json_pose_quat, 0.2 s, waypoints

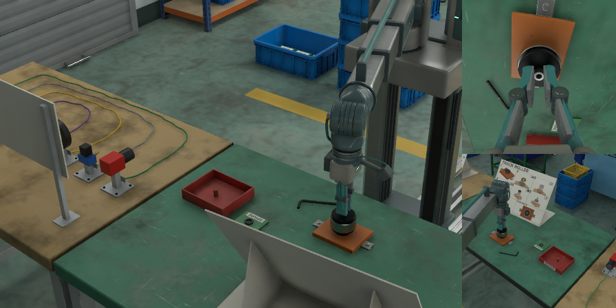R 809 294 85, 0 0 -100, 98 18 0, 11. Base. Camera 1977 998 1077, -63 -56 -53, -64 76 -4
{"arm": {"position": [0.809, 0.294, 0.085], "rotation": [0.003, 0.642, 0.767, 0.001], "gripper": 0.011}, "base": [0.000, 0.000, 0.000]}

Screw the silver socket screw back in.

{"arm": {"position": [0.809, 0.295, 0.084], "rotation": [-0.002, 0.859, 0.513, 0.000], "gripper": 0.006}, "base": [-0.001, 0.000, 0.000]}
